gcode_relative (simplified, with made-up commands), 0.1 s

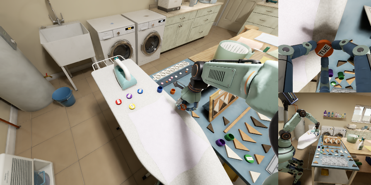R 450 246 148, -1 -1 -100, 79 -62 0, 34, tips 0 -26 146, 22 12 146, -20 12 145. Base. Camera 38 256 665, 51 38 -77, 60 -80 0

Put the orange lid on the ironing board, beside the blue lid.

G91 G1 X-7.8 Y22.6 Z0.1 A0.0 B0.1 C4.8 S19.3
